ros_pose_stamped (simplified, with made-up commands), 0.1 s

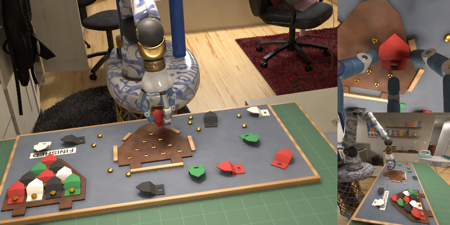R 435 27 77, 7 3 -100, 25 97 5, 45, tips 0 -31 147, 28 17 147, -24 14 146. Base. Camera 1541 -43 707, -87 7 -49, 12 99 -8
pose: {position: {x: 0.4352, y: 0.0266, z: 0.0771}, orientation: {x: 0.127, y: 0.991, z: 0.020, w: 0.033}}
gripper: {position: 0.0445}
thumb: {thumb_x: 0.0000, thumb_y: -0.0309, thumb_z: 0.1466}
index: {index_x: 0.0280, index_y: 0.0166, index_z: 0.1467}
middle: {middle_x: -0.0238, middle_y: 0.0136, middle_z: 0.1458}
base: {forward: 0.0000, left: 0.0000, turn_left: 0.000}

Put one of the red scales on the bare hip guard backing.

pose: {position: {x: 0.4217, y: -0.0034, z: 0.0646}, orientation: {x: 0.237, y: 0.971, z: 0.011, w: 0.036}}
gripper: {position: 0.0430}
thumb: {thumb_x: 0.0000, thumb_y: -0.0289, thumb_z: 0.1460}
index: {index_x: 0.0271, index_y: 0.0147, index_z: 0.1458}
middle: {middle_x: -0.0237, middle_y: 0.0136, middle_z: 0.1459}
base: {forward: 0.0002, left: 0.0002, turn_left: 0.000}
